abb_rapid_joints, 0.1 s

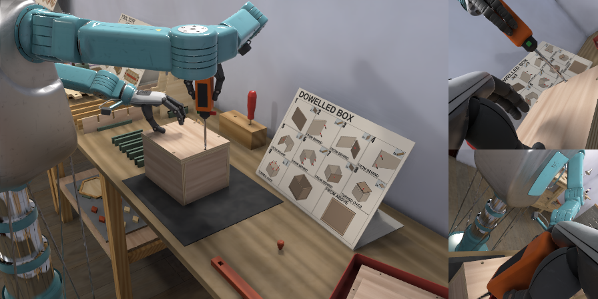R joints 75 88 -72 92 127 -100 -96, 297 -447 311, -6 1 -100, -26 96 3, 35, tips 14 20 124, 20 71 125, 5 70 126. L joints 54 -13 -91 73 12 -24 44, 339 -317 179, 17 -51 -84, -27 80 -54, 48, tips 16 -16 121, 21 -79 125, 4 -79 125. Torso joints 460. Base. Camera -672 -934 739, 80 35 -48, 41 -91 1
T_ROB_R: MoveAbsJ [75.2,88.0,-71.9,92.4,127.4,-100.1,-96.1], vmax, fine, tool0;
T_ROB_R: g_MoveTo 35.3;
T_ROB_R: Set_thumb [13.7,19.8,123.7];
T_ROB_R: Set_index [20.3,70.5,124.5];
T_ROB_R: Set_middle [4.8,69.7,125.6];
T_ROB_L: MoveAbsJ [53.9,-13.2,-90.9,73.1,11.8,-23.7,43.7], vmax, fine, tool0;
T_ROB_L: g_MoveTo 48.2;
T_ROB_L: Set_thumb [16.2,-16.0,121.0];
T_ROB_L: Set_index [21.2,-79.5,125.4];
T_ROB_L: Set_middle [3.9,-79.0,125.3];
Set_torso [459.7];
Set_base [0.0,0.0,0.0];

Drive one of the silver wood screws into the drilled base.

T_ROB_R: MoveAbsJ [73.7,87.7,-73.3,91.6,126.9,-98.7,-97.6], vmax, fine, tool0;
T_ROB_R: g_MoveTo 20.3;
T_ROB_R: Set_thumb [18.8,57.6,111.0];
T_ROB_R: Set_index [19.8,51.9,119.0];
T_ROB_R: Set_middle [5.0,52.0,120.1];
T_ROB_L: MoveAbsJ [53.7,-13.5,-91.0,72.2,11.9,-23.4,43.7], vmax, fine, tool0;
T_ROB_L: g_MoveTo 58.4;
T_ROB_L: Set_thumb [17.5,-5.7,121.5];
T_ROB_L: Set_index [21.2,-79.6,125.5];
Set_torso [458.7];
Set_base [0.1,0.2,0.0];
